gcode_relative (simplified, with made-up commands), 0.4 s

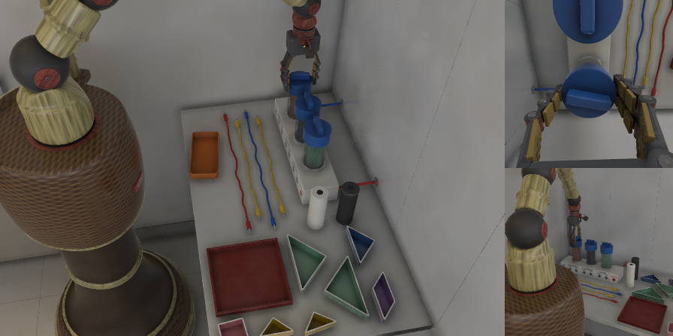R 582 462 219, 0 0 -100, -92 -40 0, 78. Camera 693 -829 1273, -13 65 -75, 98 20 0

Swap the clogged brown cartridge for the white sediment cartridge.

G91 G1 X0.1 Y-0.1 Z0.3 A0.2 B0.2 C44.5 S68.3
